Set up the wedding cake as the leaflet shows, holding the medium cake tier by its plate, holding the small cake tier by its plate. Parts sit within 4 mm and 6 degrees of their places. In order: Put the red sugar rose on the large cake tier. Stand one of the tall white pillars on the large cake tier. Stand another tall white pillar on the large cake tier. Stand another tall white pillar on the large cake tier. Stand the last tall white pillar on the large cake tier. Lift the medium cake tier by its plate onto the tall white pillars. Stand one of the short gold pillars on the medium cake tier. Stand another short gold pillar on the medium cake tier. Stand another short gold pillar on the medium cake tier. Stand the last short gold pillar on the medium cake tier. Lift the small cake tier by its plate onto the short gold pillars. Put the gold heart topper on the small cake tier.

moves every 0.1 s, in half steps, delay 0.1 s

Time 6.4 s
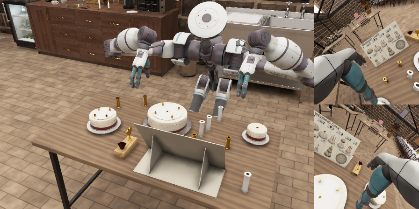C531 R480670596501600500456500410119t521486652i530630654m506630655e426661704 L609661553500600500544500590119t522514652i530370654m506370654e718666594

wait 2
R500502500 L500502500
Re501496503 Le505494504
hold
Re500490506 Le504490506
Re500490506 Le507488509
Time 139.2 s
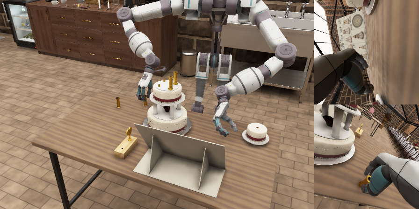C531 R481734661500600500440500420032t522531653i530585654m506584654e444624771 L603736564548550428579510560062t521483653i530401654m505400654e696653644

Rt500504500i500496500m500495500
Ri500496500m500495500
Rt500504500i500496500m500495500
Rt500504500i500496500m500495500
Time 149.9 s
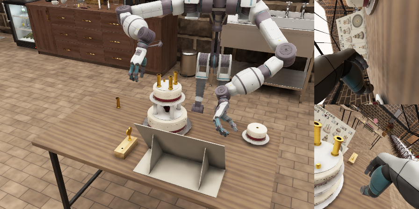C531 R473678623496600499450497414046t521525653i530591655m505592655e444615755 L603736564548550428579510560062t521483653i530401654m505400654e696653644

R431572556501516498500e494490550
R430572558501516498500
R431570556501516498500
R431570556501516498500
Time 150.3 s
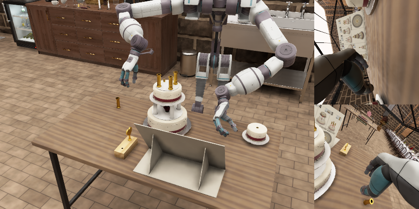C531 R457694636497600500438498421046t521525653i530591655m505592655e443614767 L603736564548551429579510560062t521483653i530401654m505400654e696653644

R430572558501516498500
R431572556499516497500
R437570552499514497500
R447566543501512498500
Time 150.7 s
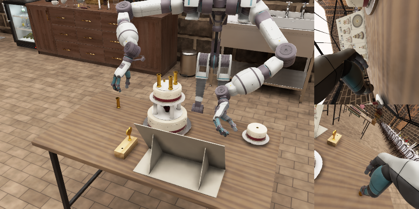C531 R443709648499600500430499429046t521525653i530591655m505592655e443613774 L603736564548550428579510560062t521483653i530401654m505400654e696653644

R464556530
R478542517
R491522507
hold
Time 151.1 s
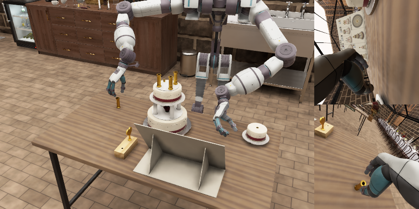C531 R435721655500600500426500433046t521525653i530591655m505592655e443615777 L603736564548550428579510560062t521483653i530401654m505400654e696653644

R500500500
hold
R500504500t500504500i500498500m501497500
R500516500t500507500i500495500m501494500
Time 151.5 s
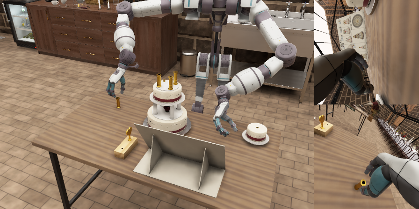C531 R434722655500600500426500433046t521525653i530591655m505592655e443615776 L603736564548550428579510560062t521483653i530401654m505400654e696653644

R500534500
R500548500t500505500i500495500m500494500
R500552500t500504500i500495500m500494500
R500542500t500504500i500495500m500494500e502514484
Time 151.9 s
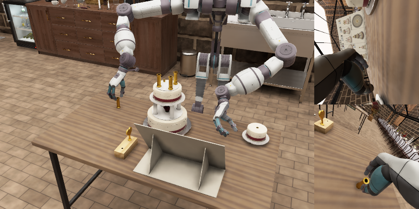C531 R434728655500600500426500433034t521531653i530586655m506586655e443617775 L603736564548550428579510560062t521483653i530401654m505400654e696653644

R500532500t500504500i500495500m500494500e502508486
Rt500504500i500495500m500494500
Rt500505500i500495500m500494500
R500500500t500505500i500495500m500494500
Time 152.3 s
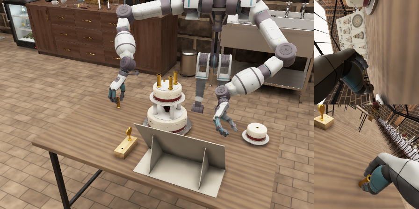C531 R434735655500600500426500433021t522536653i530579655m506577655e443620772 L603736564548550429579510560062t521483653i530401654m505400654e696653644

Rt500505500i500495500m500494500
Rt500505500i500495500m500494500
Rt499500500i500495500m500499499
Ri500494500
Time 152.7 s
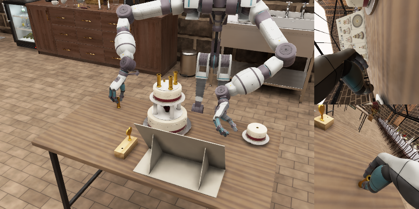C531 R434735655500600500426500433013t522540654i530574655m506572656e443620772 L603736564548550428579510560062t521483653i530401654m505400654e696653644

Rt500506498i500498499m500497498
Rt501512497i500497498m500495499
R500496500
R501478498i500496498
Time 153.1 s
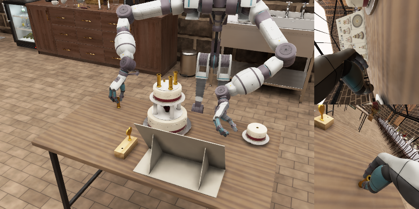C531 R434735655500600500426500433011t522541653i530572654m506572655e443620772 L603736564548550428579510560062t521483653i530401654m505400654e696653644

R505454498m500494498
R515430491
R528416486t499509498
R546412474
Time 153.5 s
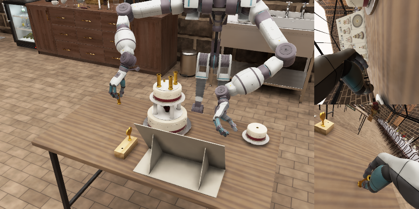C531 R436724654500600500426500433010t523542653i530572654m505572655e443617774 L603735564548550428579510560062t521483653i530401654m505400654e696653644

R560418464500498500500t499511497i499495499
R570426458500496500500t499512496i499494498m501494497
R574430457
R575430455501496498500
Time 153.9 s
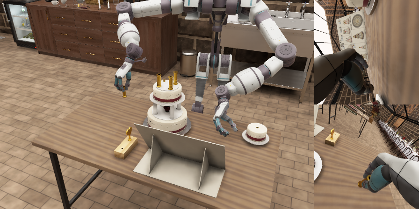C531 R449708647500600500427499432009t523542653i530572654m505572655e443615773 L603736564548550428579510560062t521483653i530401654m505400654e696653644

R575432455e501502457
R575432455500496500500e502500449
R575432455t498508498i500496499m501495498
R575430455502496501500t498509498
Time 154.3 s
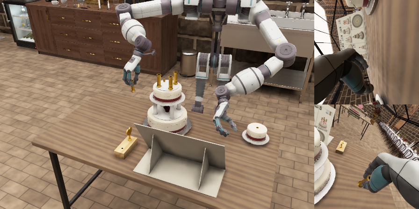C531 R464693637500600499429499430009t523542653i530572654m505572655e443615765 L603736564548550428579510560062t521483653i530401654m505400654e696653644

R575430455t498508498
R574432457500496500500
R574434457
R573430455500498500500
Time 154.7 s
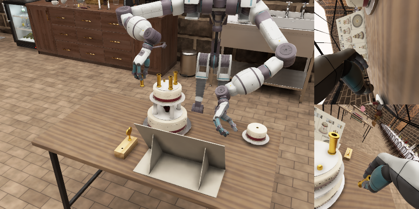C531 R480679628500600500430499428010t522541654i530571654m506572655e444617753 L603736564548550428579510560062t521483653i530401654m505400654e696653643

R577430456501496498500t499510497m500494497e517494423
R575432455e520490422
R574434457500496500500e524490421
R572438458
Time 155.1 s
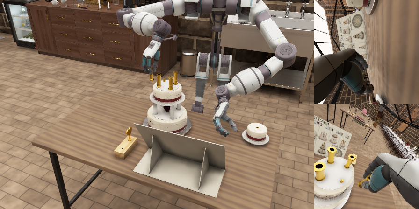C531 R495665619500600500432500427009t522542653i530572654m505572655e447616738 L603736564548550428579510560062t521483653i530401654m505400654e696654643

R566450462
R549482471
R532506481
hold
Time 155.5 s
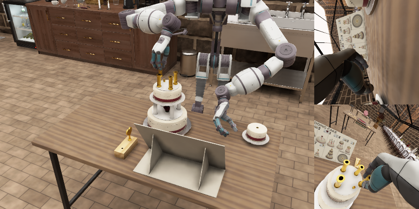C531 R507657612500600500433500426009t522542653i530572654m505572655e453616723 L603736564548550429579510560062t521483653i530401654m505400654e696653644

R503504499
hold
hold
hold
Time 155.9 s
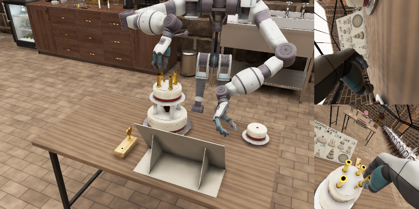C531 R508658611500600500433500426009t522542653i530572654m505572655e454617721 L603735564548550428579510560062t521483653i530401654m505400654e696653644

R504502500
R508504501
R510506502
R510506502
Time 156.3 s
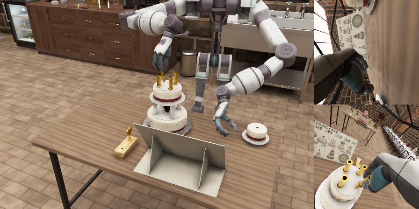C531 R509658611500600500433500426009t522542653i530572654m505572655e454617721 L603736564548550428579510560062t521483653i530401654m505400654e696653644

R510506502
R510508502
R507508503
R506510502
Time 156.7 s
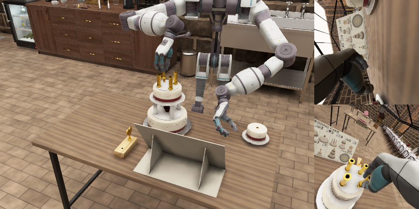C531 R511660612500600500433500426009t522542653i530572654m505572655e454618720 L603736564548550428579510560062t521483653i530401654m505400654e696653644

R502510501
R502512501t498510497
R500510500
R500512500
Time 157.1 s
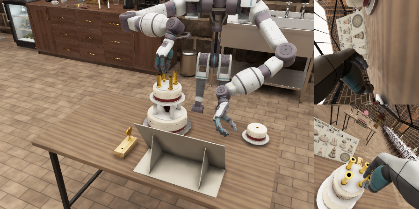C531 R512662612500600500433500426009t522542653i530572654m505572655e455619720 L603736564548550428579510560062t521483653i530401654m505400654e696653644

R500512500
R500512500e500498500
R501510498t498510497i499495498m501493497
R500510500
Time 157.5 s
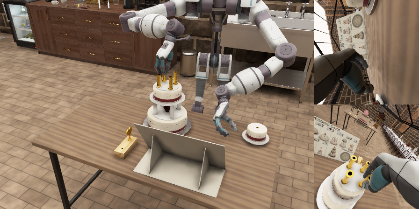C531 R512665612500600500432500426009t522542653i530572654m505572655e455620720 L603736564548550428579510560062t521483653i530401654m505400654e696653644

R500512500
R500512500
R500500500t498512496
hold
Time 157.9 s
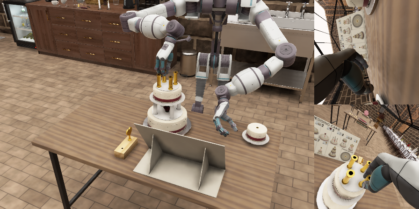C531 R512666612500600499433500426010t522541653i529571654m506572655e455620720 L603735564548550428579510560062t521483653i530401654m505400654e696653644

hold
hold
hold
hold
Rt499508498i500497499m500495498 L501480498504498506500
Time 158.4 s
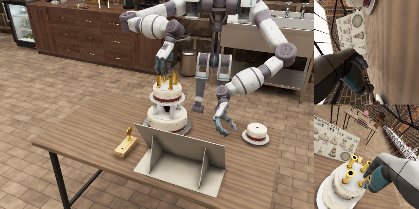C531 R512666612500600500433500426009t521542653i529571654m506572655e455620720 L603736564548550428579510560062t521483653i530401654m505400654e696653644

R498500499t500502500i500499500m500499500 L503456497510498513500
Rt500499500i500501500m500501500 L509426495516496520500e548454494
L517410496522496524500e559442494
Rt500499500i500501500m500501500 L525396493525494528500e568434498
